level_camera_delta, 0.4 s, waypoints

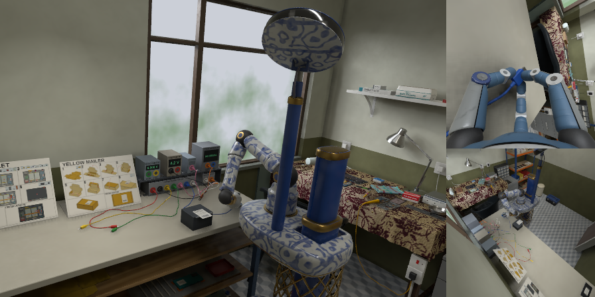R 156 784 1756, 33 46 82, 89 -45 -11, 14, tips 0 -18 146, 8 5 142, -14 10 145. Base. Camera 818, 2 26 97, 100 -9 0

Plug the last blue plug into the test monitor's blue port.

R500484500500500500486t500510495i498499499m510487493 B500500500
